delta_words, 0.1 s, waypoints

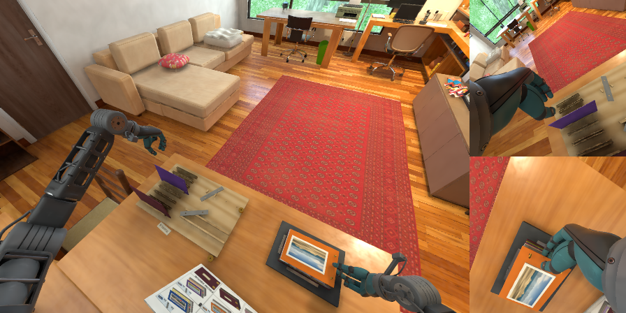R 375 751 124, -68 51 53, 43 86 -28, 12, tips 15 34 125, 23 61 126, 6 60 125, -10 40 64. L -320 534 510, -1 100 -6, -49 -6 -87, 20, tips 15 -29 124, 24 -64 125, 6 -64 125, -10 -40 66. Base. Camera 817, 0 75 66, 100 0 0

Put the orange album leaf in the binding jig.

R right 8 near 4 tipleft 1 open 1t500500500i500500500m500500500r500500501 L away 1 tipaway 0 close 1t500500500i500500500m500500500r500500499 B500500500
